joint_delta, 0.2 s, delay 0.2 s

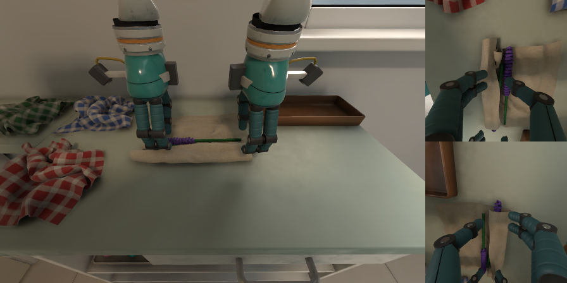R joints 82 42 -82 104 74 -77 -108, 430 -68 853, 11 1 -99, -98 -15 -11, 42, tips 0 -30 146, 12 29 147, -12 29 147. L joints 93 43 -98 97 -86 66 70, 434 96 848, -4 0 -100, 100 -1 -4, 30, tips 0 24 146, 12 -23 147, -12 -23 147. Torso joints 486. Base. Head 0 42. Camera 192 0 1049, 74 0 -67, 0 -100 0

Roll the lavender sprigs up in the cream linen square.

R502464495520440487625506t500497500i500503500m500503500 L519522464641319462690504t500501500i500497500m500498500
